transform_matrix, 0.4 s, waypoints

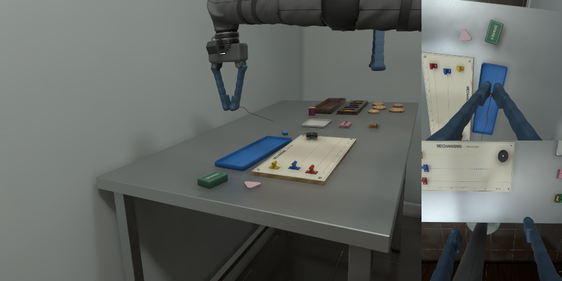R 400 -116 1118, 0 0 -100, 19 -98 0, 124. L 717 186 1039, -1 0 -100, 100 -5 -1, 4. Camera 254 993 1181, 54 -81 -25, -84 -54 -6
right matrix: 0.981 0.192 0.000 0.400 0.192 -0.981 -0.002 -0.116 0.000 0.002 -1.000 1.118; gripper: 0.124
left matrix: 0.051 0.999 -0.009 0.717 0.999 -0.051 0.000 0.186 0.000 -0.009 -1.000 1.039; gripper: 0.004

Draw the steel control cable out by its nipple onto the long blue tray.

right matrix: 0.981 0.192 0.001 0.400 0.192 -0.981 0.000 -0.115 0.000 0.001 -1.000 1.118
left matrix: 0.058 0.998 0.001 0.725 0.998 -0.058 0.004 0.173 0.004 0.001 -1.000 1.037; gripper: 0.000
